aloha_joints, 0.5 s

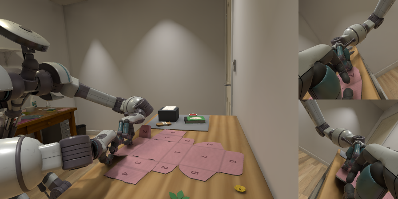R joints 81 57 -59 103 135 -51 -74, 655 -109 24, 1 58 -82, 1 82 58, 0, tips 24 42 134, 28 66 136, 9 54 93. L joints 82 44 -57 105 117 -48 -58, 655 -17 28, 0 -56 -83, 1 83 -56, 7, tips 24 -33 132, 28 -66 134, 9 -54 91. Torso joints 365. Base. Camera 1033 -728 351, -32 93 -16, 95 32 -6
[1.424, 0.764, -0.997, 1.831, 2.050, -0.839, -1.011, 0.06, 0.024, -0.033, 0.132, 0.028, -0.066, 0.134, 0.009, -0.054, 0.091, 1.422, 0.987, -1.022, 1.803, 2.353, -0.897, -1.286, 0.00, 0.024, 0.042, 0.134, 0.028, 0.066, 0.136, 0.009, 0.054, 0.093, 0.365, 0.000, 0.000, 0.000]

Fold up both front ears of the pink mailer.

[1.410, 0.765, -0.982, 1.830, 2.069, -0.841, -1.028, 0.00, 0.025, -0.041, 0.131, 0.029, -0.061, 0.133, 0.009, -0.053, 0.085, 1.431, 0.994, -1.020, 1.811, 2.346, -0.899, -1.273, 0.00, 0.024, 0.044, 0.132, 0.028, 0.063, 0.135, 0.009, 0.054, 0.089, 0.364, 0.000, 0.000, 0.000]
